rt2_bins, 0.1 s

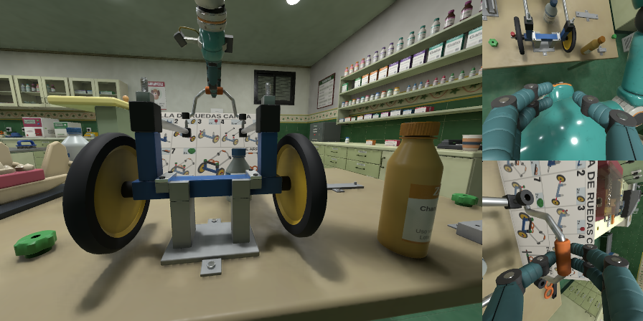R 696 -3 1211, 75 1 -66, 66 -2 75, 15, tips 0 -15 145, 12 16 146, -12 17 146. L 182 81 1334, 33 -39 -86, -22 -92 33, 26, tips 0 22 145, 12 -21 146, -12 -21 146. Base. Head -8 9. Camera 199 -13 1076, 98 -14 -15, -14 -99 0

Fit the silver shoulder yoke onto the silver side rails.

0 128 128 127 128 128 128 254 128 128 128 128 128 128 128 128 128 128 128 128 128 128 128 201 128 128 128 128 128 128 128 128 128 128 128 128 128 128
